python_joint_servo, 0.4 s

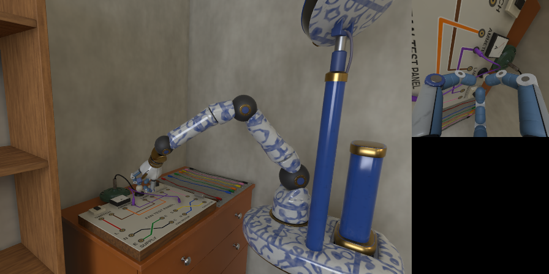R joints -41 34 -8 91 -36 34 73, 617 273 1035, 58 -8 -81, 79 -17 58, 18, tips 0 -17 133, 15 9 132, -15 8 133. Torso joints 573. Base. Camera -158 940 1439, 55 -81 -18, -82 -57 4
arm.servo_j([-0.722, 0.596, -0.147, 1.580, -0.626, 0.588, 1.278])
arm.gripper.move(0.018)
arm.move_thumb(0.000, -0.017, 0.133)
arm.move_index(0.015, 0.009, 0.132)
arm.move_middle(-0.015, 0.008, 0.133)
torso.move(0.573)
base.move(0.000, 0.000, 0.000)

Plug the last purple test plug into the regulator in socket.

arm.servo_j([-0.418, 0.549, 0.086, 1.497, -0.268, 0.787, 0.949])
arm.move_index(0.015, 0.008, 0.132)
arm.move_middle(-0.016, 0.009, 0.133)
